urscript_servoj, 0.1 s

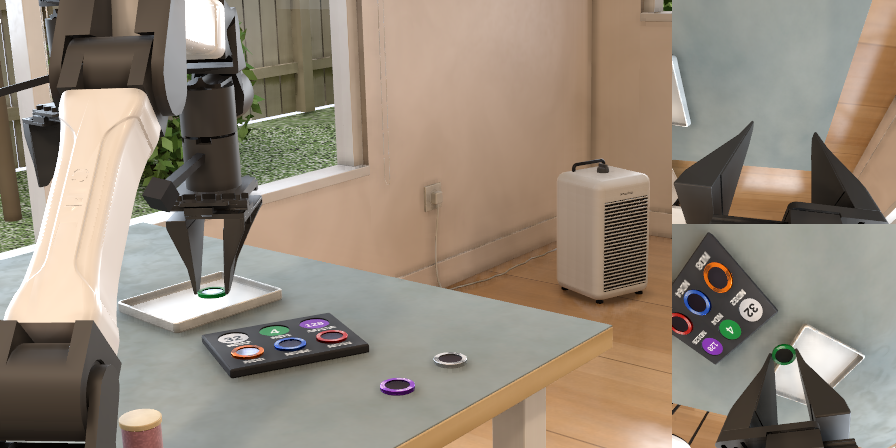R joints 40 48 54 77 90 -1, 388 -24 48, 2 1 -100, -65 76 0, 29. L joints 0 23 79 77 89 0, 395 296 111, 2 -1 -100, 2 100 -1, 75. Camera -215 -901 375, 64 73 -25, 74 -67 -5
servoj([0.6998, 0.8331, 0.9354, 1.3517, 1.5709, -0.0121]) # right
rq_move(156) # right
servoj([0.0085, 0.3997, 1.3814, 1.3430, 1.5612, -0.0071]) # left
rq_move(0) # left

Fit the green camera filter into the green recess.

servoj([0.6096, 0.7277, 1.0936, 1.2845, 1.5709, -0.0215]) # right
rq_move(164) # right
